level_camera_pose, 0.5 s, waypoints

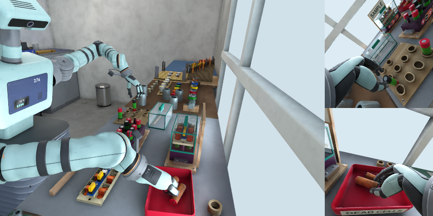R 32 396 388, 27 87 42, 86 -2 -52, 15, tips 13 24 105, 20 52 105, 6 52 105. L -136 334 956, 0 100 0, -93 0 36, 26, tips 12 -20 105, 20 -59 106, 5 -59 105. Base. Camera 426, 2 38 92, 100 -5 0
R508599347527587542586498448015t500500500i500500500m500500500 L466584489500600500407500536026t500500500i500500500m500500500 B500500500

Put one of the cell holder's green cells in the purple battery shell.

R508601347526587543585500448000t501510498i499495498m499497499 L467589488499600500407500536029t500502500i500498500m500498500
